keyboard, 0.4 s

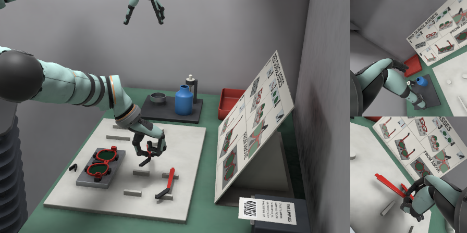R -43 585 1036, 0 100 0, 100 0 2, 0, tips 15 29 90, 16 45 92, 6 37 55. L -80 317 1349, 0 100 0, -98 0 -20, 81, tips 13 10 103, 18 -89 104, 3 -90 105. Base. Camera 1472, 1 41 91, 100 -3 0

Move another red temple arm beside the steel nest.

R> a24 f3 s50 i1 e11 thumb 0 2 0 index 0 -1 0 middle 0 0 -2
